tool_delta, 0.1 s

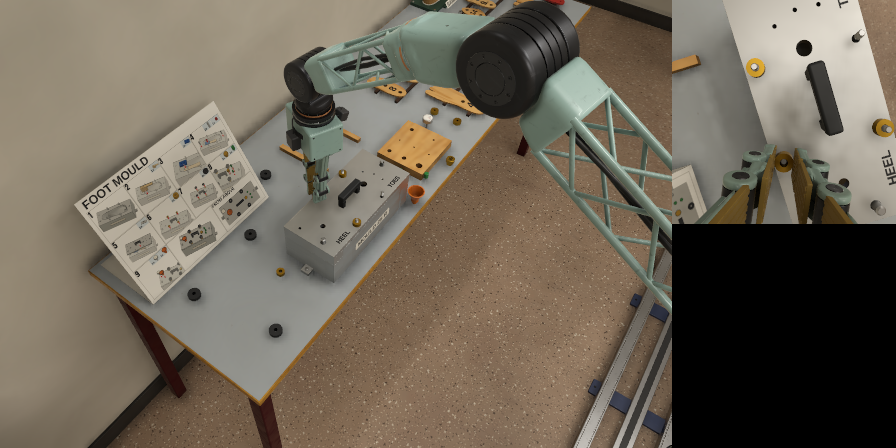R -42 1034 921, 0 100 0, 48 0 -88, 20. Base. Camera 1187, 0 79 62, 100 -1 0

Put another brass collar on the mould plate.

R500500509500500500490 B500500500
